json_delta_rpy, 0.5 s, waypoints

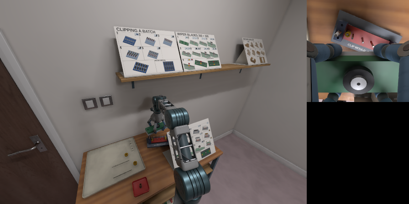R 619 -216 998, 0 0 -100, -67 -74 0, 79, tips 0 -48 156, 48 0 157, 0 50 157, -50 0 157. Base. Camera 23 121 1589, 80 -40 -45, -45 -89 0

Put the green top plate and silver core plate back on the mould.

{"arm": {"position": {"x": 12.7, "y": -28.0, "z": -36.0}, "rotation": {"roll": -0.4, "pitch": 0.0, "yaw": -19.1}, "grip": 0.40, "thumb": {"thumb_x": 0.0, "thumb_y": 33.0, "thumb_z": -12.0}, "index": {"index_x": -49.9, "index_y": 1.0, "index_z": -23.1}, "middle": {"middle_x": -2.0, "middle_y": -52.5, "middle_z": -25.0}, "ring": {"ring_x": 52.0, "ring_y": 1.0, "ring_z": -25.0}}}
